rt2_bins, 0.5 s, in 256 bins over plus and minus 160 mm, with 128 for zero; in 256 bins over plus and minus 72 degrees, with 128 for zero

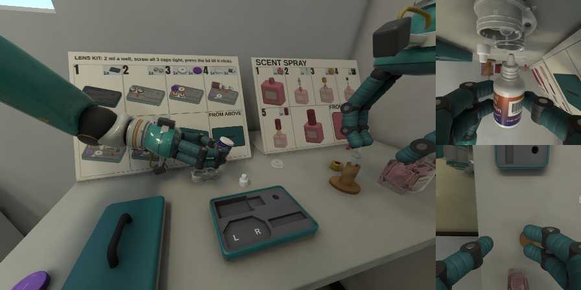R 313 -289 131, -1 0 -100, 100 6 -1, 32, tips 0 -25 145, 12 24 147, -12 24 147. L 467 -95 66, -13 -95 -27, 99 -14 0, 26, tips 0 22 145, 12 -21 146, -12 -21 146. Base. Head -14 26. Camera 194 -23 216, 87 -22 -44, -25 -97 0

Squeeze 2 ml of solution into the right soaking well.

0 128 128 128 128 128 128 190 128 128 128 128 128 128 128 128 128 128 128 128 128 128 128 232 128 128 128 128 128 128 128 128 128 128 128 128 128 128
